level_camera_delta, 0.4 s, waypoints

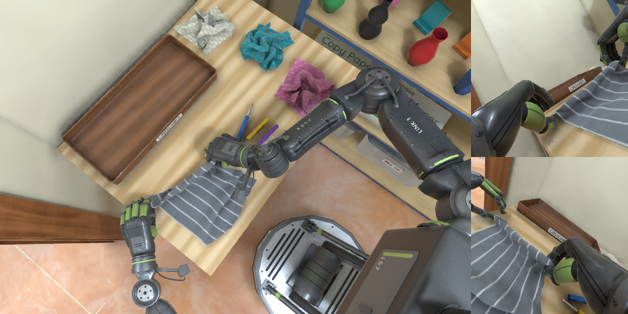R -49 884 215, -22 97 -2, -84 -18 52, 0, tips 15 44 122, 21 57 125, 4 54 124, -13 52 122, -27 53 109. L -232 901 92, -4 64 77, 26 74 -61, 17, tips 15 -31 124, 21 -63 125, 4 -63 125, -13 -64 121, -28 -66 109. Base. Camera 933, 1 97 25, 100 -1 0

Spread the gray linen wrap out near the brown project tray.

R500499501498492502501t501508497i500492497m500499500r500500500l500501500 L488493475499500500499t500499500i500500500m500500500r500501500l500500500 B500500500
